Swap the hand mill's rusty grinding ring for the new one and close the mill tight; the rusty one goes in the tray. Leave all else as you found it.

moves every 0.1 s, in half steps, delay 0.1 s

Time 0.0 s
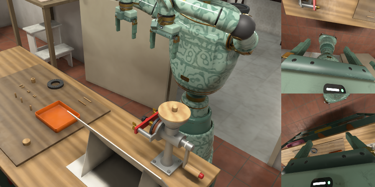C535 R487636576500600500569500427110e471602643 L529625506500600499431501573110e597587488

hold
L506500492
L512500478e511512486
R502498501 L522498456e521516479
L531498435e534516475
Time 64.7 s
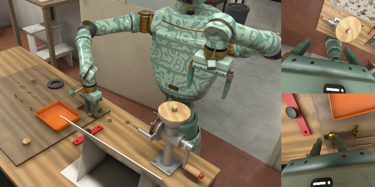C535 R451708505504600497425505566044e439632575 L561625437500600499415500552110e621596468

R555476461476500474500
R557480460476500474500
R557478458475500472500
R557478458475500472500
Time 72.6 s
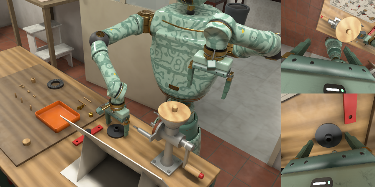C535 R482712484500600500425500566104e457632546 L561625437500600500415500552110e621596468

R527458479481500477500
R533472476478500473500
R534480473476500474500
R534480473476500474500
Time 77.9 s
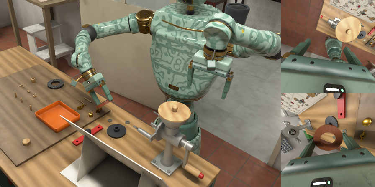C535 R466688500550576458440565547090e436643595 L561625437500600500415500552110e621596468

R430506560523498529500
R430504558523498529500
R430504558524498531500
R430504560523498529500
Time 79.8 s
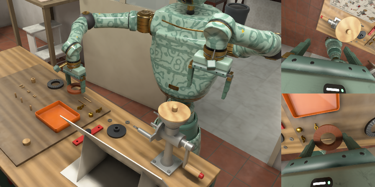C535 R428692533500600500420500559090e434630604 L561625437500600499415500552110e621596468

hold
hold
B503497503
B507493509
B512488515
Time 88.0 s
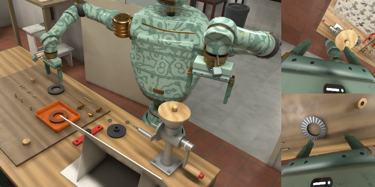C535 R391702572500600500425500566104e422623632 L560625429500600500407500537110e614595469

hold
hold
R500502500
hold
R500502500
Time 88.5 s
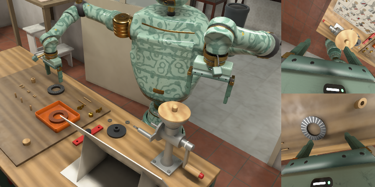C535 R391703572500600500425500566104e422623631 L560625429500600500407500537110e614595469

hold
hold
hold
R505500482
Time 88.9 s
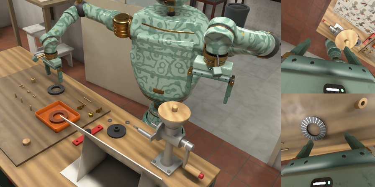C535 R391703572500600500425500566104e422623631 L560625429500600500407500537110e614595469

R512502461
R519508442
R521516436
R513534459
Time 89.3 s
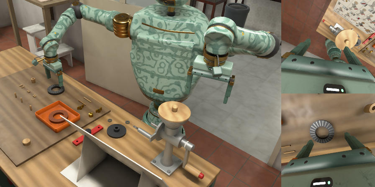C535 R393704562500600500425500566104e419625626 L560625429500600499407501537110e614595469

R504546486
R502538499
R501524502
R501512502
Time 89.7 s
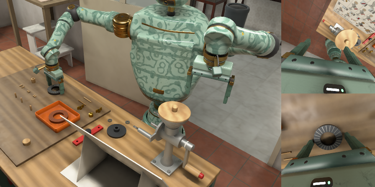C535 R394713558500600500425500566104e415626620 L560625429500600499407501537110e614595469

hold
hold
R501498502500500500460
R500498500500500500460
R500498500500500500460
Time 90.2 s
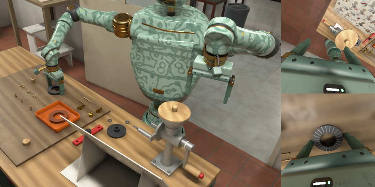C535 R394714559500600500425500566099e414627619 L560625429500600500407500537110e614595469

R500498500498500501490
R500496500498500501490
R500478500500500500490
R501454498e509498518
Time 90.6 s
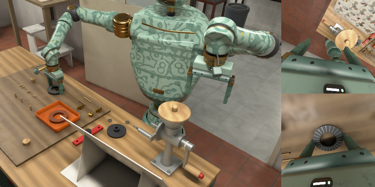C535 R394714559500600500425500566088e415626620 L560625429500600500407500537110e614595469

R514432485496500495500e509502516
R529420471490500488500
R547440449484498480500
R565468429479498473500
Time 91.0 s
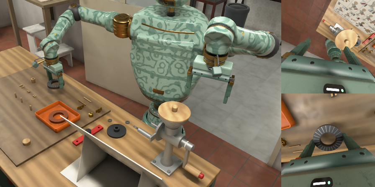C535 R397700555504600496425505566088e416626623 L560624429500600499407501537110e614595469

R570482419477498471500
R570484419475498472500
R571482421475500470500
R571482421476498469500
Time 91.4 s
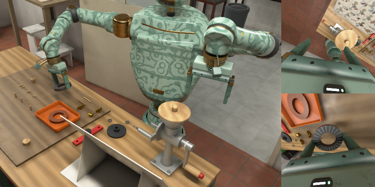C535 R410696540522596482427528563088e414627618 L559625428500600500407501537110e614595469

R569482421477498471500
R569480421475500470500
R571480423475500470500
R569480423475498470500
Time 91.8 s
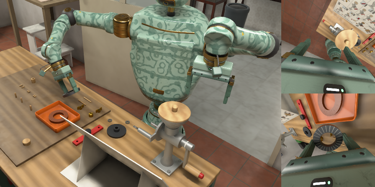C535 R427692521545582464438558553088e410629609 L559625428500600500407501537110e614595469

R567478424475498470500
R567478422477500471500
R567480424477500471500
R567480424475498470500e492516436
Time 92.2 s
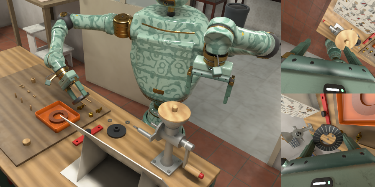C535 R442688503562562452452578540088e407631598 L560625429500600499407501537110e614595469

R565478425475498470500
R565476423477500471500
R565478425477500471500
R566478426475500472500
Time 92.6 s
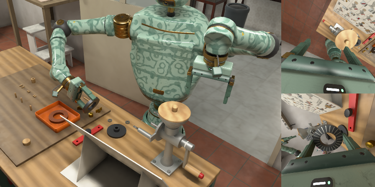C535 R457683486574537444471593524088e406636583 L560625428500600500407501537110e614596469

R566478426475500470500
R563480430477500471500
R549484446483500478500
R533488463487500485500
